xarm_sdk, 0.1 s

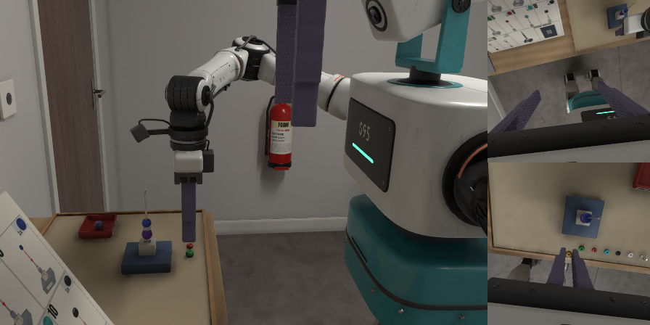R 417 -135 81, 1 0 -100, 7 -100 0, 14. L 278 126 370, 0 0 -100, 0 -100 0, 128. Base. Camera 361 628 453, -5 -95 -29, -100 5 2
right.set_servo_cartesian([417.2, -134.5, 80.6, -179.8, -0.4, 3.9])
right.set_gripper_position(93)
left.set_servo_cartesian([277.6, 126.2, 370.5, 179.9, 0.1, 0.0])
left.set_gripper_position(850)
base.move(0.0, 0.0, 0.0)

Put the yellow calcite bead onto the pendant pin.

right.set_servo_cartesian([423.7, -136.3, 129.6, -180.0, -0.2, 3.9])
right.set_gripper_position(73)
left.set_servo_cartesian([277.5, 126.3, 370.4, 179.9, 0.1, 0.0])
base.move(-0.2, 0.0, 0.0)
